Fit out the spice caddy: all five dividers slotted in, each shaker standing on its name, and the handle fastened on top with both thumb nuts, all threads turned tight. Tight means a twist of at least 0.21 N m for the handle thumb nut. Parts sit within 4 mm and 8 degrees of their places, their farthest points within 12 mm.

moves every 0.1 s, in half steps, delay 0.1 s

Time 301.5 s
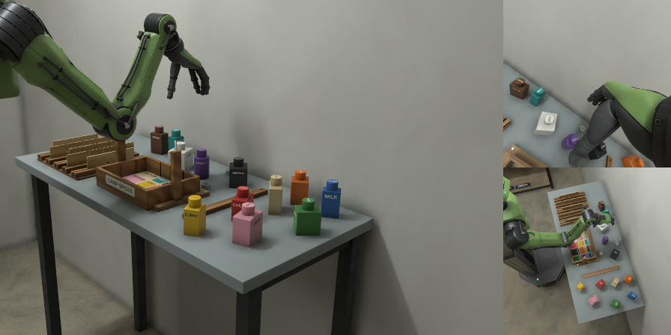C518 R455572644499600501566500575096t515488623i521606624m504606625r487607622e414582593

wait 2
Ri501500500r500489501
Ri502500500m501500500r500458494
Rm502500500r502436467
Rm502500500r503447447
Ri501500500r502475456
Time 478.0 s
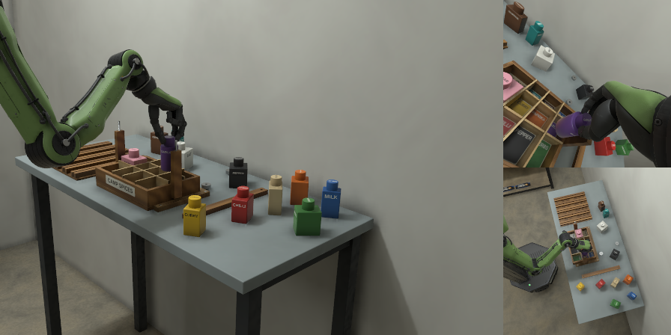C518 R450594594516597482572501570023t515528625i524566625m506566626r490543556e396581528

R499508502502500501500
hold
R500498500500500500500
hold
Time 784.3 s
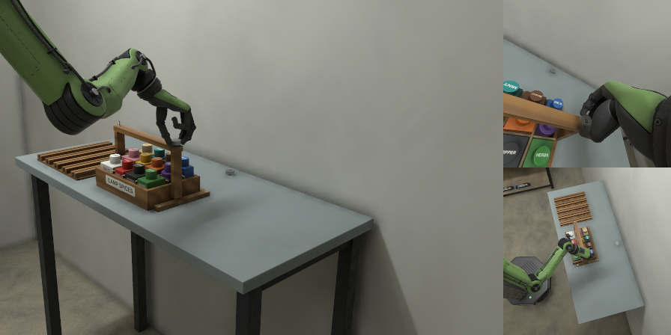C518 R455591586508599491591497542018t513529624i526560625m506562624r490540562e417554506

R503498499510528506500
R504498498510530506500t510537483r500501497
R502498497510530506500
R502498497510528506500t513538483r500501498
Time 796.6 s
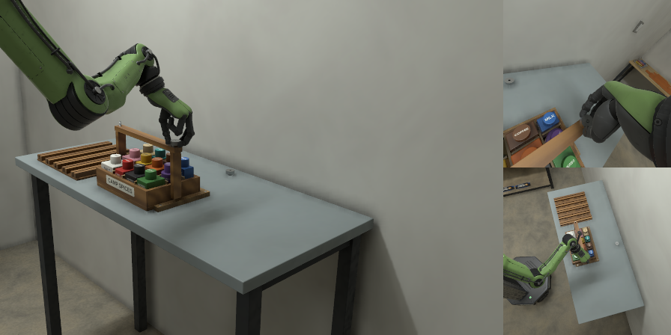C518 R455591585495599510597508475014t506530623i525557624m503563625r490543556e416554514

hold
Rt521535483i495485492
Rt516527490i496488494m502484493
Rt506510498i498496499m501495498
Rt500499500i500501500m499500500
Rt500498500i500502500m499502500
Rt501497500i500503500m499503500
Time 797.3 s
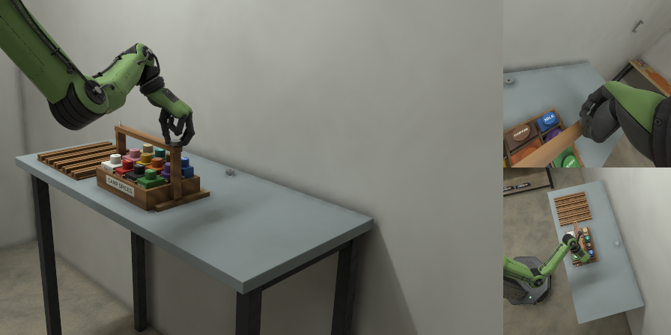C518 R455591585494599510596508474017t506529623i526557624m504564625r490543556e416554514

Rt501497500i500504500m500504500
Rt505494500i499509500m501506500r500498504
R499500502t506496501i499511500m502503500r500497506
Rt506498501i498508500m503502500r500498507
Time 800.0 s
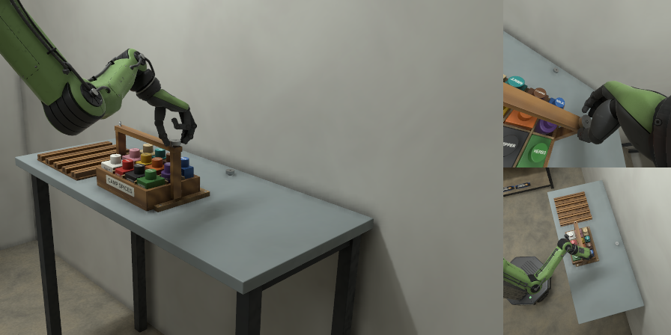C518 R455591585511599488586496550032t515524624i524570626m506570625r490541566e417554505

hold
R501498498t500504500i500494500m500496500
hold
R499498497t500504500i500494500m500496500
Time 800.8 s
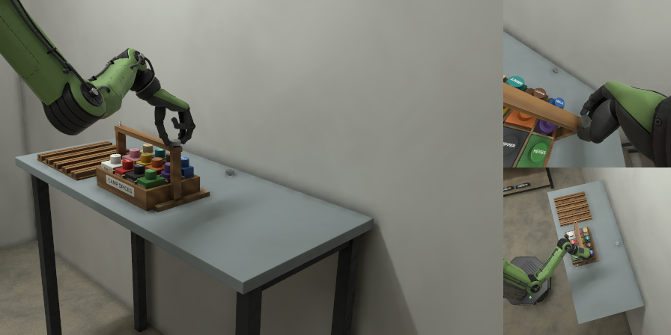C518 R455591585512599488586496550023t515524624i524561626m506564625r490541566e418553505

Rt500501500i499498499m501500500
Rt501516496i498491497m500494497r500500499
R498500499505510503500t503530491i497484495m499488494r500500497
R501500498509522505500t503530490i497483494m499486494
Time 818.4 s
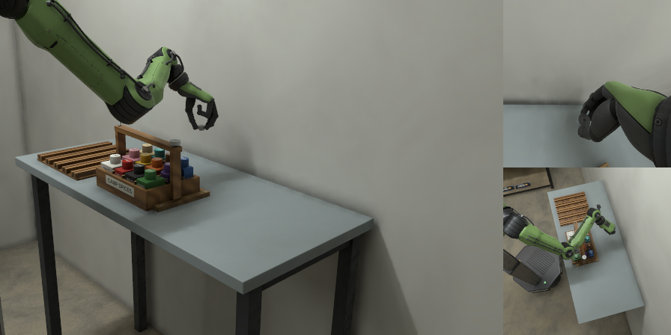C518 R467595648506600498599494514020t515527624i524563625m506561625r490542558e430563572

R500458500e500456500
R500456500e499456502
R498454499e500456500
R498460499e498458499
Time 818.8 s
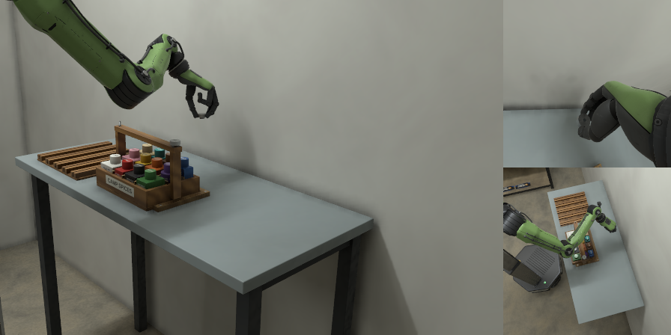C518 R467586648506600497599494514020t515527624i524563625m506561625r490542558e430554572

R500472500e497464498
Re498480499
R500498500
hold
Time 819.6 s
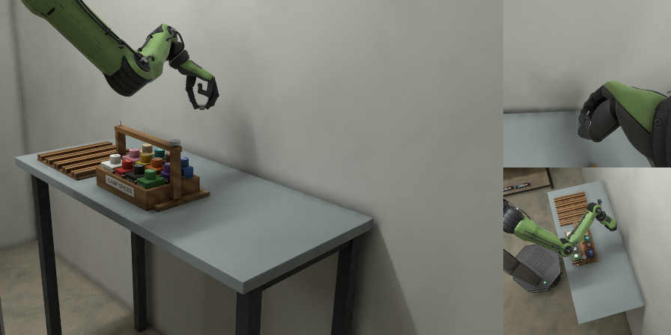C518 R467581648506600498599495514020t515527624i524563625m506561625r490542558e429547572

B477500524
R497496498 B461499540
B449498552
B441497561
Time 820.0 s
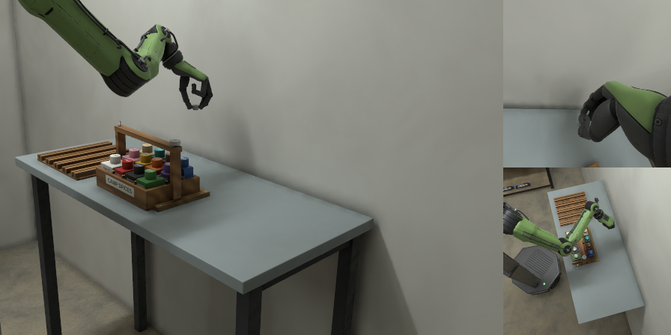C518 R460581649506600497598495520020t515527624i524563625m506561625r490542558e427547570

R498496496 B438496564
R499500502500500500500 B441497562
B448497554
R502504504 B458498543
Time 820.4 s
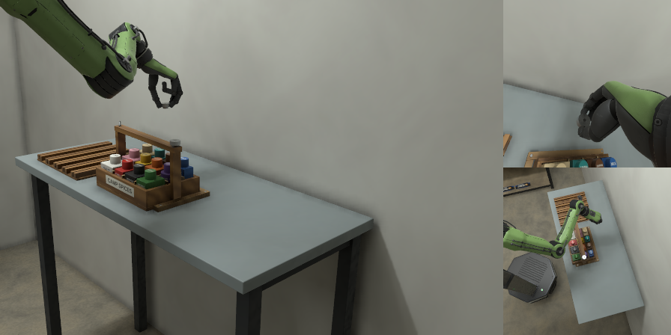C518 R438580644506600499593495537020t515527624i524563625m506561625r490542558e419547563

B472499529
R501502503 B488499512
R501502505
hold
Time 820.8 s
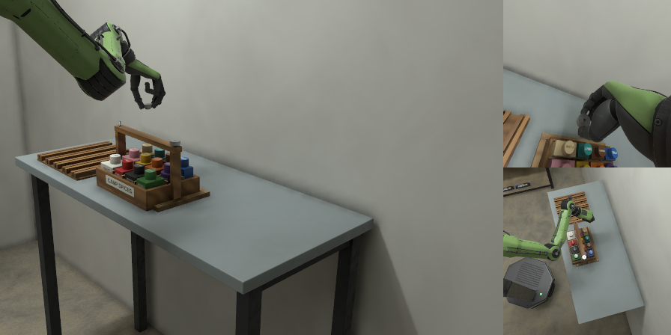C518 R428580640506600500589495545020t515527624i524563625m506561625r490542558e417547558

Rt502506499i499495499m500499500
hold
hold
hold
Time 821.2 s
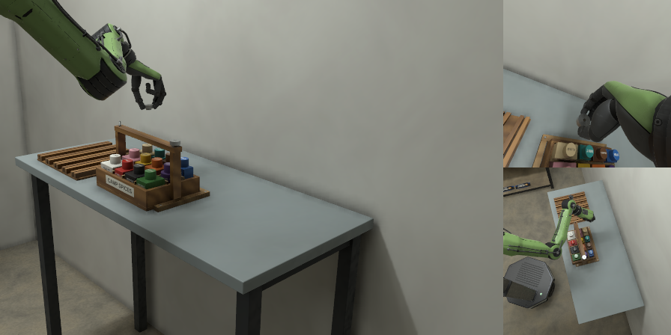C518 R428581642506600499589495545020t516527625i524563626m506561625r490542558e417547558

hold
hold
B500500496
B500500485
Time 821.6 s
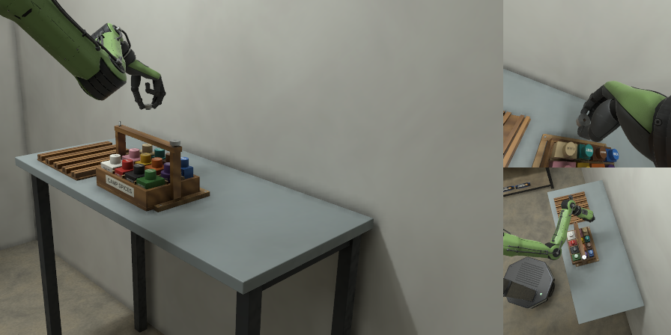C518 R428581642506600499589495545020t516527625i524563626m506561625r490542558e417547558

B500500475
B500500475
R503500499
R499500502
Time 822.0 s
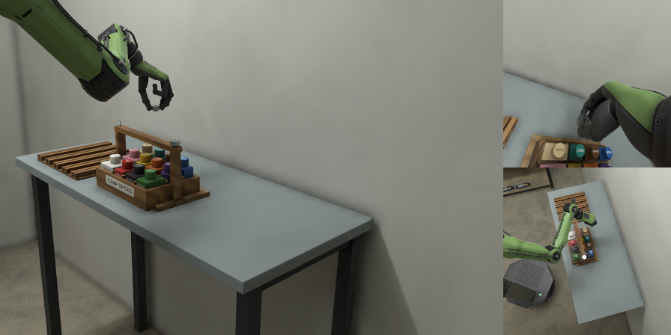C518 R436580636506600499591495541020t516527625i524563626m506561625r490542558e420547554

hold
hold
hold
hold
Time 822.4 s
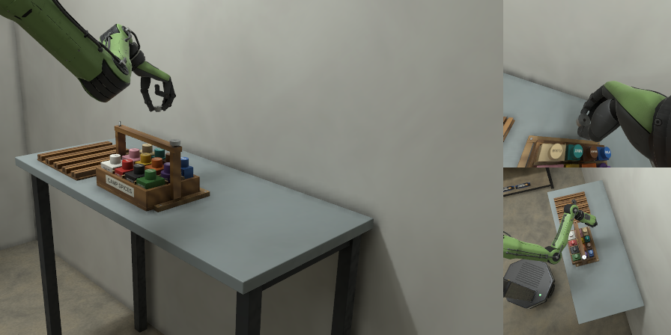C518 R436581636506600499591495540020t516527625i524563626m506561625r490542558e420547553

R490496497500498500500
R474492494502494501500t500506499
R455488490501490503500
R443484487501488503500
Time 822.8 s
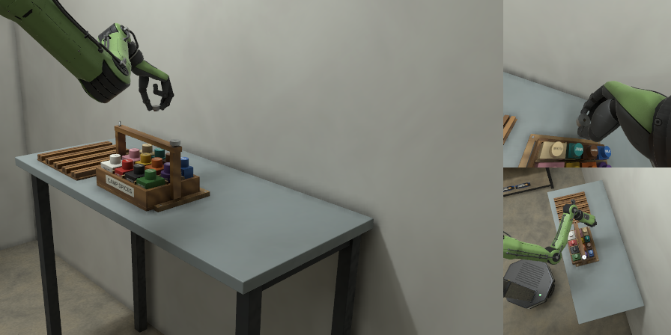C518 R434580636506600500591495542020t516527625i524563626m506561625r490542558e420547553

R429482482501484505500
R420484479503482506500
R421496481504482509500
R432512486504482509500t501507498
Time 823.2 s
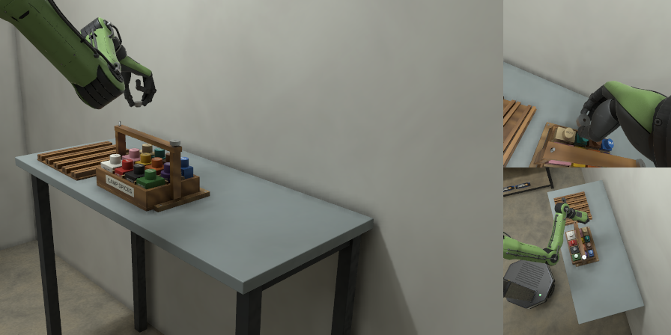C518 R421576632503600502586497551020t515527625i524563626m506561625r490542558e417551550

R453528493502488508500t501506499i499496499
R475540499500494507500
R489540503501498505500
R495534501500498504500
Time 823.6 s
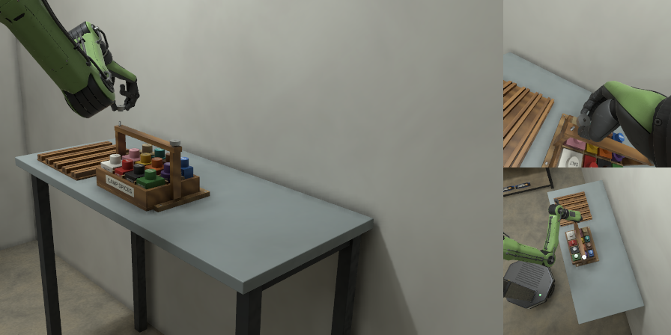C518 R410581630497600504581500559020t515527625i524563626m506561625r490542558e413555546

R497518501
R500506500
hold
hold
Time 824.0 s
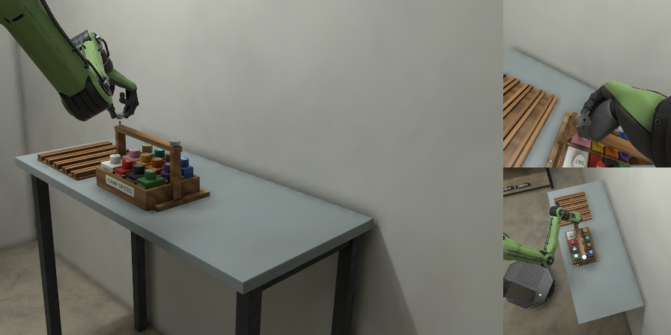C518 R410586631495600503581502559020t515527625i524563626m506561625r490542558e412556544

hold
R497500501
R497500501502500501500
hold
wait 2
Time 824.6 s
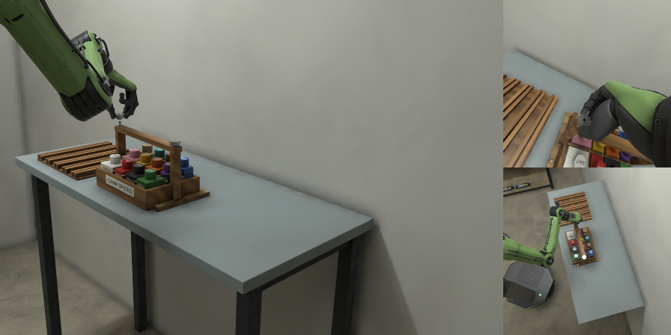C518 R410586631495600504581502559020t515527625i524563626m506561625r490542558e412556544

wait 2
R500510500
R498518499499500502500
R498516499
hold
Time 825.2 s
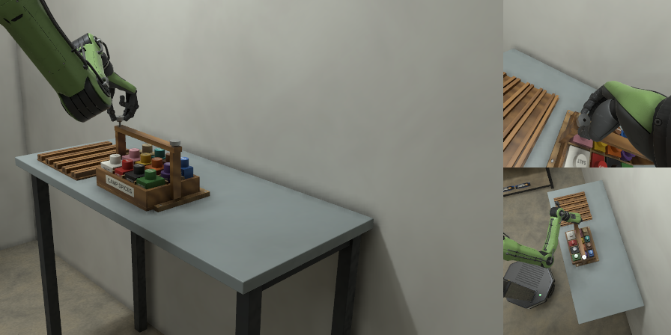C518 R409588631494600504581503559020t515527625i524563626m506561625r490542558e411557544

hold
hold
hold
R500506500
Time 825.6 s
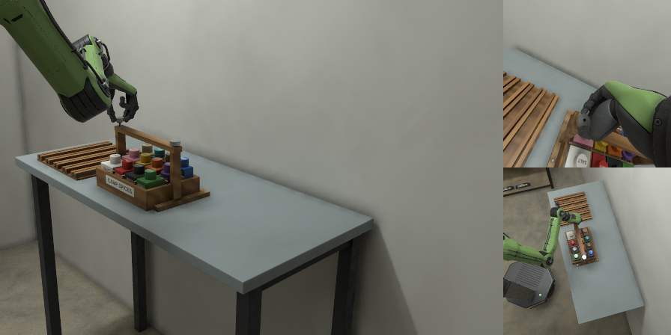C518 R410588631494600504581503559020t515527625i524564626m506561625r490542558e411557543

R500512500
R498510499
R497504501500500500500
hold
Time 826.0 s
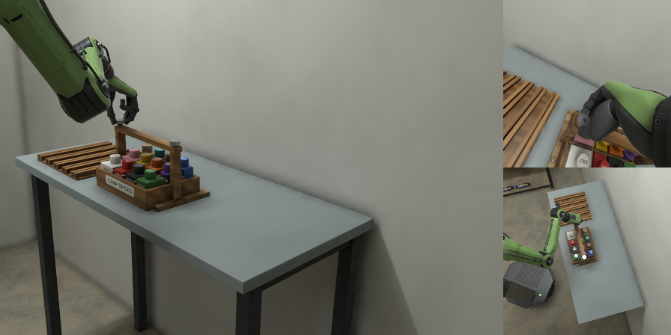C518 R410590631493600504580503559020t515527625i524563626m506561625r490542558e411557543

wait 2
R500502500502520508500t501509498i499493498m500497499
R503504499505542515500t501510498r500500499
R503504499505554519500t502512497i499491498m500495499
R503502499502554517500t503514496m500495498r500501498
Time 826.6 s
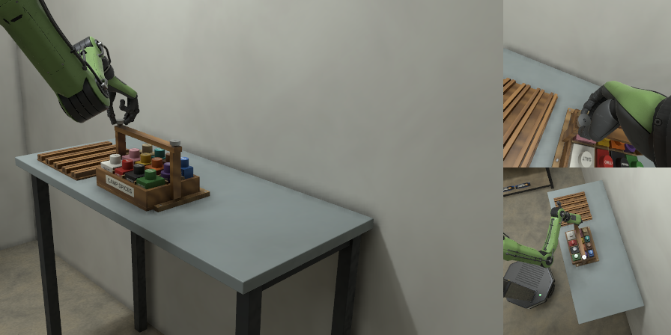C518 R410590631489599507588506548020t514528625i524563625m506561625r490542558e410557544

R503502499496554514500t504516496i498491498m500494498
R502502501493550512500t503513497i499494498m500496498
R500502500t501505499i500499499m500499500r500499501
R500502500497502501500t501500500i500502500m500502501
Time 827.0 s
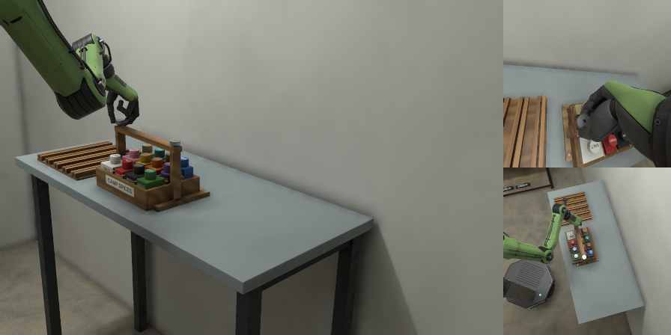C518 R410590631482598511598516513019t513526625i524561625m506560625r490543556e407557550

R499500502502464492500t501499500i500503501m500503501
R498500503506434482500t500498499i500504500m500504500
R496498502502418476500t500497500i500505500m500505500
R494498503496416472500t501496500i500506500m500508500r500499504
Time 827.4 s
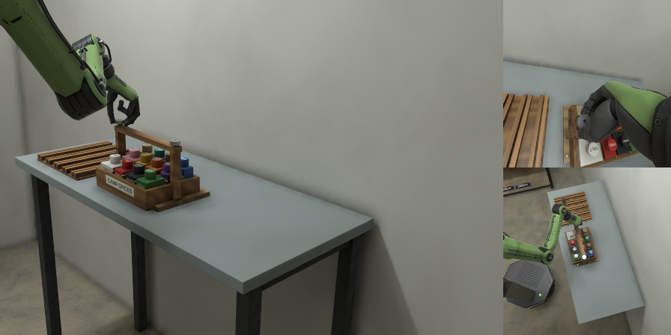C518 R410591631485598509594511531024t514524625i524564626m506563625r490542557e409557547

R491500504489416468500t501498500m500506500r500499505
R488502505483416465500t501501500r500498506
R488500505484416460500r500499505
R487502502485420461500
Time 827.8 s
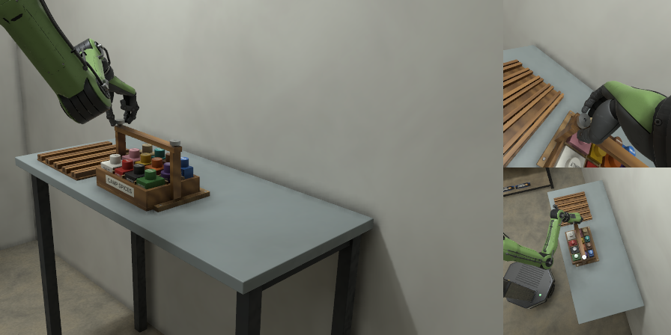C518 R410591631505600498561498579033t514522625i524570626m507570625r490541562e411557541

R492502498490448473500r500500502
Rr500500501
Rr500500501
R499502502500500500500
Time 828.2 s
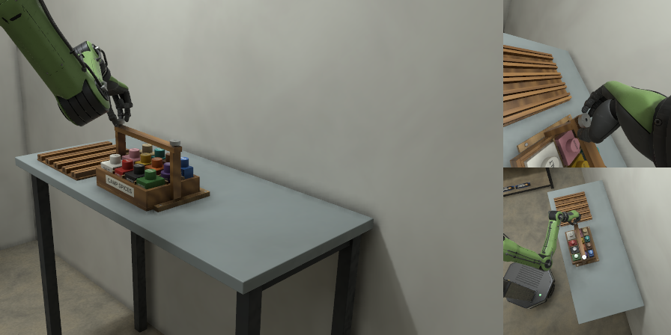C518 R409590631525597497527496596032t515523625i524570626m507570625r490540565e411558539

hold
R500500500
Rt500506500i499494500m500496500
R499498502m500495500
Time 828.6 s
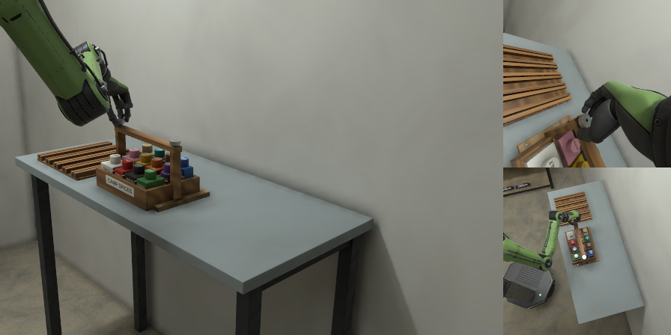C518 R409591631525597497526496596032t515523625i524570626m507570625r490540566e411558539

R498498503t500507500i500493500m500495500
R498500503502502501500t500501499i500497499m500495500
R501500503501504503500t501501499i500499499m500495500
Rt502509498i499496499m500498499
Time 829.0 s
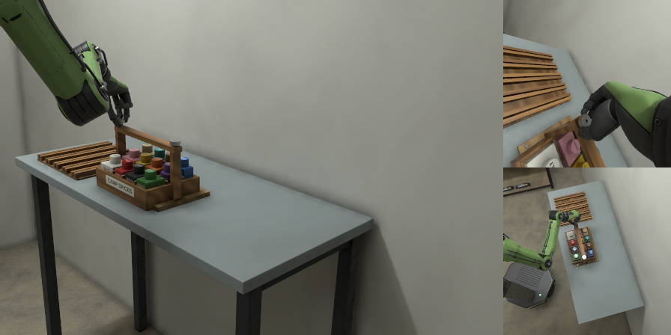C518 R409591632524597497527496596023t514526625i524564626m507564625r490540566e411558539

R501498503501510505500t502516496i499493498m500497498r500500497
R503498499507536520500
R507498500511564532500m499496498r500500497
R509498501515580539500t504516496i499493498m499495498r500500497
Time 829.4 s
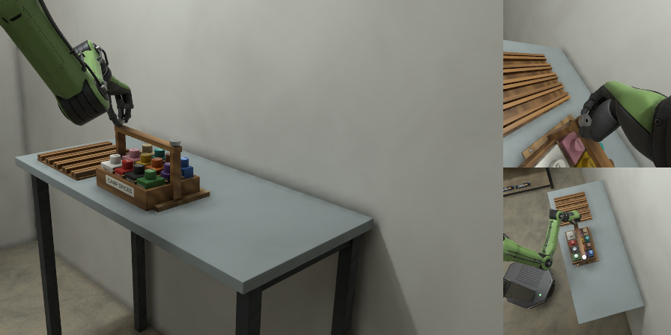C518 R409591631515599497544497590021t513528624i524563625m507564625r490540563e411558540

R510498499517586538500t504516496
R508498498515586534500t505518495i498492498r500500497
R508498498510586531500m500496499r500501497
R507498500501586526500
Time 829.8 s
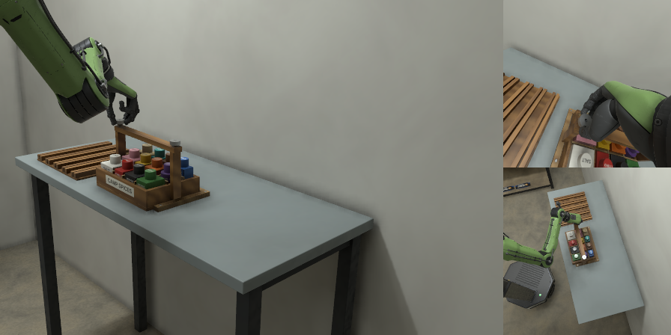C518 R409591631489599506586506550020t513528624i524563625m506562624r490540560e410557544

R504498500495578520500t504514496i499494498m500497499
R502498501496548511500t501505499i500498500m500499500r500499501
R502498501499510502500t500499500i500501500m500501500
R502498501502466492500t501499500i500503500m500503500
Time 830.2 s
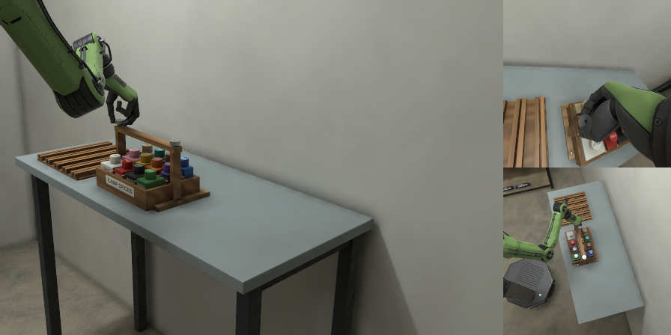C518 R410591631482598511598517509021t512527625i524563626m506562624r490541559e406556551

R496500502505434484500t501498500i500504500m500504500
R494500503500418477500t500498499i500505500m500505500
R494500503494414471500t500498499i500505500m500504501r500500503
R493500505489414468500t501499499m500504501r500500505
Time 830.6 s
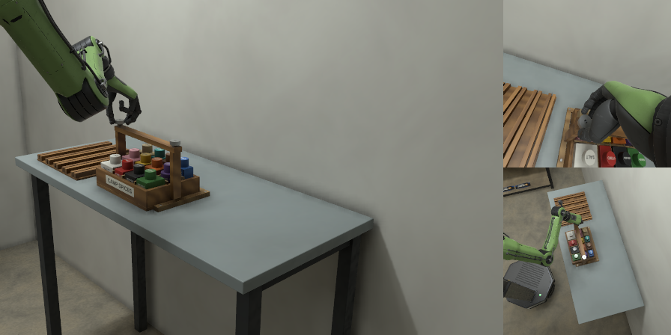C518 R410590631490599505586506551029t513523625i524567626m506567624r490540560e409557545

R491500504484416463500t502506500i500495500m501498501r500500506
R487502502484416460500t502506500i500495500
R487500502485422461500i500494500
R493502500492452474500t500499500i500495500m500495500
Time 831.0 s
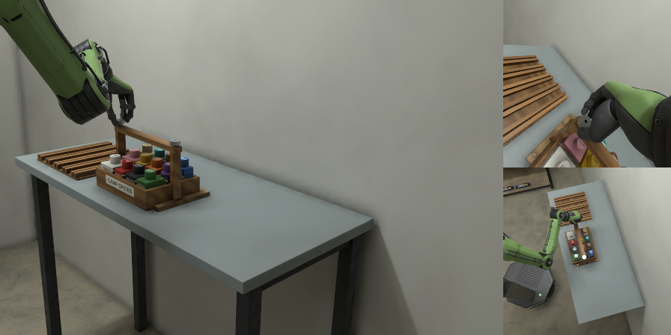C518 R409590632516599496542497591025t515525624i524565626m507566625r490540566e411557541

R500502500499490495500
R504500500506534517500t499502500i500499500m499500500
R507500500512566535500t500508499i499498499m500500499r500500499
R508500498516582540500t500511498i499497499m500498499r500500497
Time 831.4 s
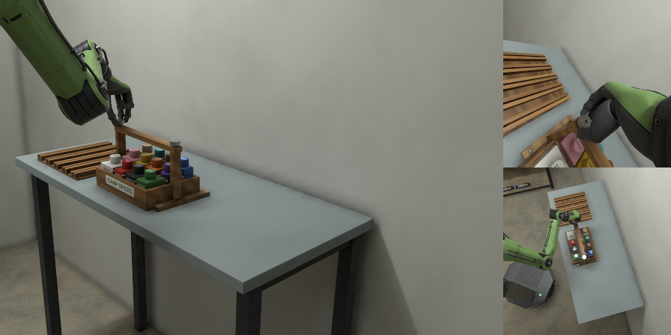C518 R409590632515599497543497590023t515525625i524562626m506564625r490540566e411558540

R509500496517586538500t501508498m500498499
R509500496513586533500t502509498i499495499m500496499r500500497
R507500495508586530500t502510498i499494498m500495499r500500497
R506500497501584526500t502512498i499493498
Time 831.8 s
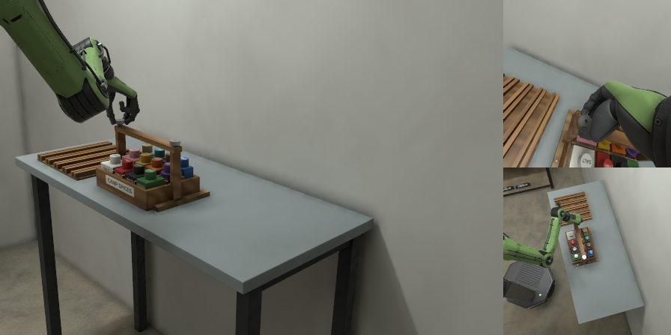C518 R409591631489599506587506550021t515527624i524562626m506563625r490540563e410557544

R504500498495578520500t501509498i499495498m500497499
R501500498496548511500t500504499i500499500m500499500r500500501
R498500499499510502500t500500499i500502500m500502500
R498500499502466492500t501499499i500503500m500503500
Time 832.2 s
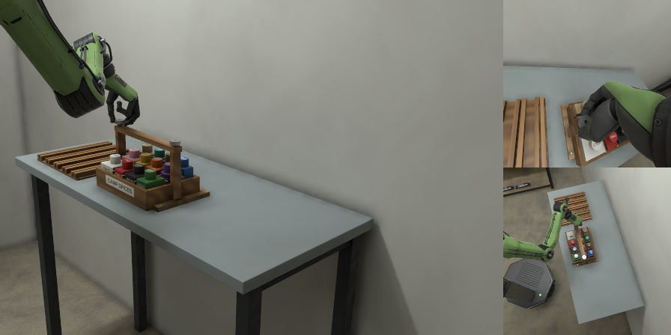C518 R410591631482598511598518509022t514525625i524561625m506563625r490540561e406556552

R497500501506434482500t501497500i500504500m500504500r500500501
R496498502502418476500t500496500i500505500m500505500
R493498505496414472500m500503500
R490498506487414467500i500503500m500502500
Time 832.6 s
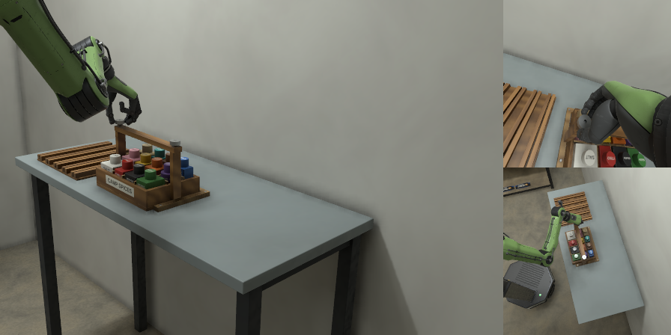C518 R410590631490599506586506551030t515522624i524566625m506568625r490540563e410557545

R490500506484416463500t500507500i500496500m500497501r500500504
R489502503484416460500t500510500
R488502500485422461500t500506500i500495500m500496500r500500503
R493502500492452474500t500500499i500496500m500495500
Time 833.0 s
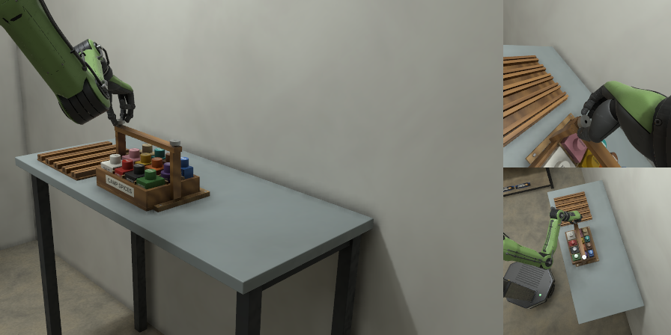C518 R409590632516599496542497591025t515525625i524563625m506566625r490540566e411557541

R499502502499490495500t499504499i500499500m500499500
R506502501506534517500t500510498i499497499m500497499r500500498
R507500500512566535500t501517496i499495498m500495497r500500497
R510498499516582540500t501518495i499494498
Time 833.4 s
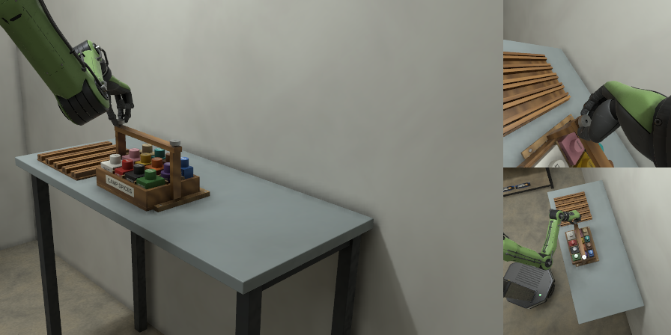C518 R409591632515599497543497590021t515526624i524562625m506563625r490540565e411558540

R510500499516586540500i499493498m499494498r500500497
R509500496514586536500t503517496r500500497
R509500496510586531500
R508500498501586526500t503514496i499494498m500495498r500500497
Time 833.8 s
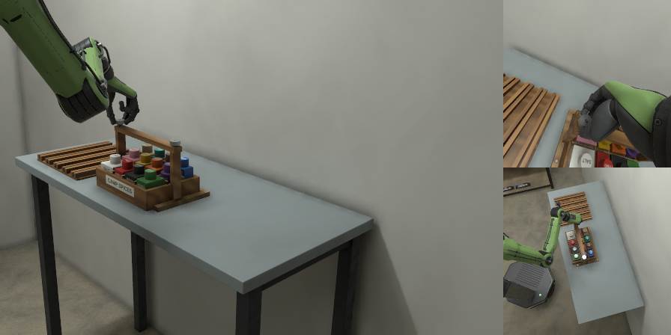C518 R409591631489599506586506550020t514528624i524561625m506563624r490540561e410557544

R504500498494580522500t502509498i499497499m500498499
R501500498493548512500t500504499i500499500m500499500r500500501
R500500500499508502500t500500499i500502501m500501501
R500500500505466491500t500499499i500503500m500502500
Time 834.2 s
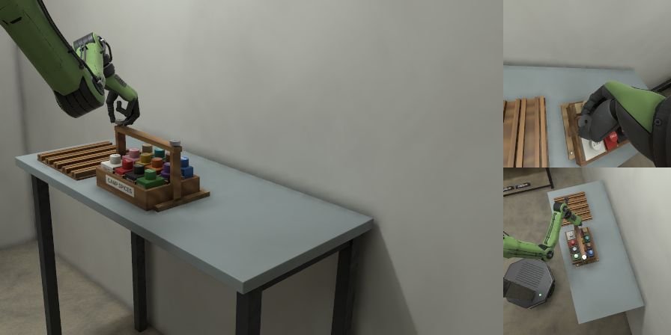C518 R410591631481598511598518509021t515526625i524561625m506563624r490540560e406556552

R497498501506434482500t500498500i500504500m500504500
R495498501500418477500t500497500i500505500m500505500
R494500503494414471500t499498500i500506500m500505501r500500502
R493500505489414468500t499500500i500505500r500500503
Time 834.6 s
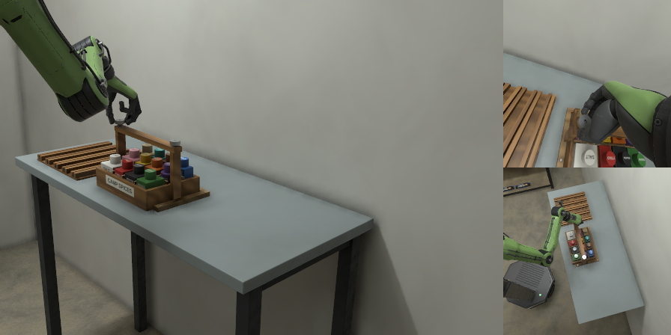C518 R410590631490599505586506551029t515523625i524566625m506567624r490540561e409557545

R490500506484416463500t500501500r500500504
R488500505484416460500
R487500502486420460500m500501500
R491502499492448474500
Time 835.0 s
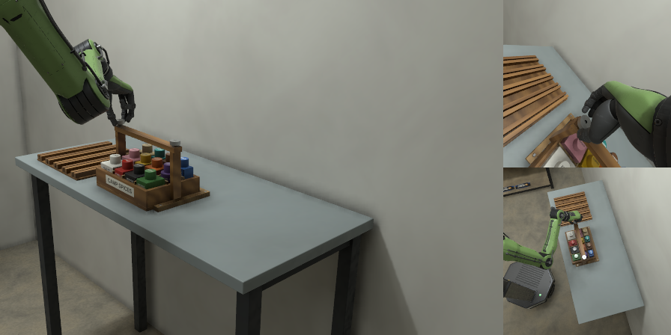C518 R409590632516599496541496591032t515523625i524570625m506569625r490540565e411557541

R497502498497480489500
hold
hold
hold
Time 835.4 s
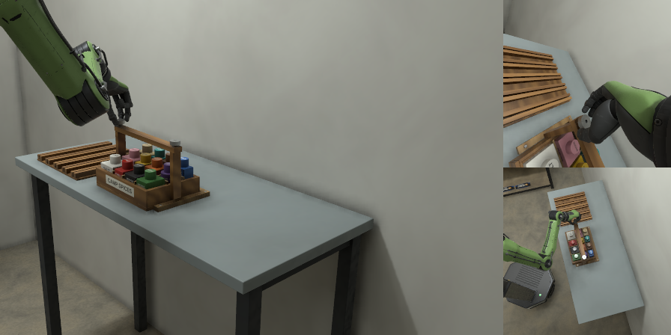C518 R409591632525597497526496596032t515523624i524570625m506570625r490540566e411558539

hold
Rt500506500i500495500m500492500
R497502501m500490500
R497502501499502502500i500495500m500495500
Rt500499500i500495500m500496500
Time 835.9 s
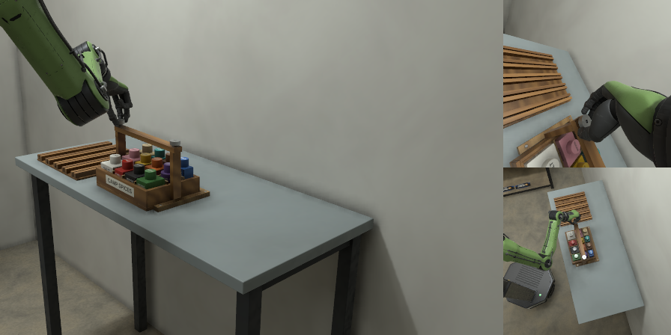C518 R408591632524597497526496596024t514526625i524566625m506563625r490540566e411558539

R502500501501504503500t501502500i500499500m500499500
R502500501501510505500t502508498i500498499m500495498r500500499
R504500500507536520500t502516496i499496498m500494497r500500497
R507498500511564532500t502518495i499494498m500492497
